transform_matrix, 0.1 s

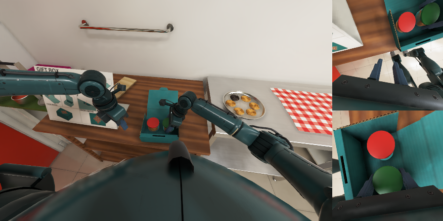R 440 29 837, -1 39 -92, 100 3 0, 64. L 349 215 953, 1 -8 -100, -50 -86 6, 30. Base. Head 5 50. Camera 106 7 1357, 64 6 -77, 9 -100 0
right matrix: -0.031 0.999 -0.010 0.440 0.922 0.033 0.385 0.029 0.386 0.003 -0.923 0.837; gripper: 0.064
left matrix: 0.865 -0.501 0.007 0.349 -0.499 -0.863 -0.079 0.215 0.045 0.065 -0.997 0.953; gripper: 0.030
base: 0.000 0.000 0.000
head: 0.088 0.873

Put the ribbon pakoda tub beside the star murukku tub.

right matrix: -0.031 0.999 -0.009 0.440 0.922 0.032 0.386 0.029 0.386 0.004 -0.923 0.831; gripper: 0.074
